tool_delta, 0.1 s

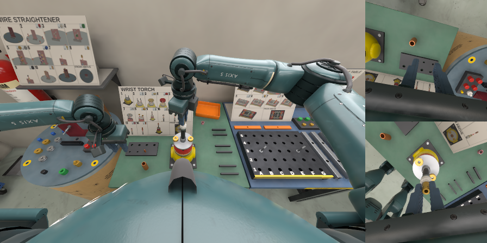R 2 342 307, -1 100 1, 44 -1 90, 14. L -242 425 233, 0 100 0, -100 0 -1, 30. Base. Head 0 49. Camera 644, 0 75 66, 100 0 0

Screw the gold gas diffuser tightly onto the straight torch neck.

R499500500500500552486 L500500500 E500500
